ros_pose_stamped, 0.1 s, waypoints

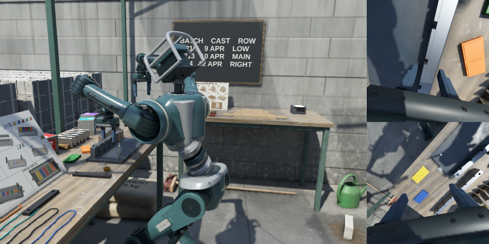R 411 -263 278, -1 -1 -100, 26 97 -1, 92. L 436 19 57, 0 -1 -100, 96 29 0, 44. Base. Camera -571 1148 475, 44 -88 -21, -89 -45 2
right_pose: {position: {x: 0.4111, y: -0.2630, z: 0.2783}, orientation: {x: -0.130, y: -0.992, z: 0.003, w: 0.002}}
right_gripper: {position: 0.0922}
left_pose: {position: {x: 0.4363, y: 0.0193, z: 0.0568}, orientation: {x: 0.594, y: 0.804, z: -0.004, w: 0.005}}
left_gripper: {position: 0.0443}
base: {forward: 0.0000, left: 0.0000, turn_left: 0.000}

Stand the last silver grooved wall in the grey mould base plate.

right_pose: {position: {x: 0.4257, y: -0.2578, z: 0.2743}, orientation: {x: -0.275, y: -0.961, z: 0.004, w: -0.001}}
right_gripper: {position: 0.0542}
left_pose: {position: {x: 0.4355, y: 0.0197, z: 0.0718}, orientation: {x: 0.594, y: 0.805, z: -0.004, w: -0.001}}
left_gripper: {position: 0.0638}
base: {forward: -0.0007, left: 0.0003, turn_left: 0.001}
